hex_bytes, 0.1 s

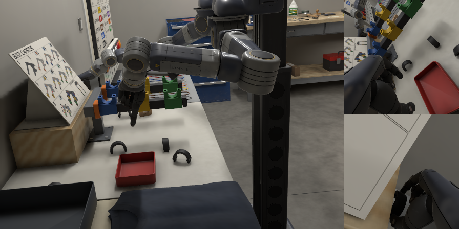R -483 463 1636, -27 96 -5, -96 -27 2, 30, tips 15 17 124, 15 79 125, 6 44 68, -10 41 61, -22 40 55. L -144 359 1001, -25 97 -1, 5 0 -100, 35, tips 15 -12 125, 15 -81 126, 6 -43 74, -10 -41 66, -21 -39 60. Base. Camera 560, -3 34 94, 100 8 0

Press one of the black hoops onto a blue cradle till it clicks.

81483F6D3800800800D88800800800800800800800800800800800800800800800800800800800800800A1B800800800800800800800800800800800800800800800800800800
